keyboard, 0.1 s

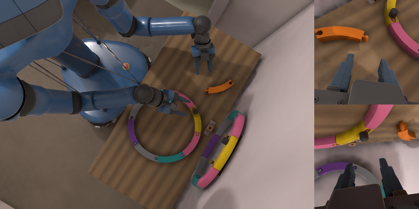R 114 1335 56, 76 62 -21, 27 -1 96, 47. L 203 1379 227, 12 71 -69, -98 0 -18, 47. Base. Camera 1462, 0 100 5, 100 0 0

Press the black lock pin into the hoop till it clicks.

esc
